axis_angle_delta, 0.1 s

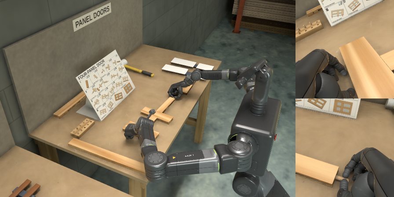R 553 -389 2, 5 48 -88, 100 -9 0, 0, tips 18 36 106, 19 53 108, 7 44 67, -10 42 60, -21 41 54. L 583 68 16, -2 -31 -95, -100 7 0, 17, tips 15 -24 124, 15 -69 125, 6 -43 75, -10 -40 66, -21 -39 60. Base. Camera -15 1115 1100, 37 -74 -57, -89 -46 1

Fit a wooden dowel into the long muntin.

right position: 0.0 0.3 -0.1; rotation: 0.70 0.62 -0.35 0.1; gripper: 0.1; thumb: 0.0 0.2 -0.1; index: 0.0 -0.4 -0.2; middle: 0.0 0.0 0.0; ring: 0.0 0.0 0.0; little: 0.0 0.0 0.0
left position: 0.0 0.0 0.0; thumb: 0.0 0.0 0.0; index: -0.1 0.0 0.0; middle: 0.0 0.0 0.0; ring: 0.0 0.0 0.0; little: 0.0 0.0 0.0
base: 0.0 0.0 0.0
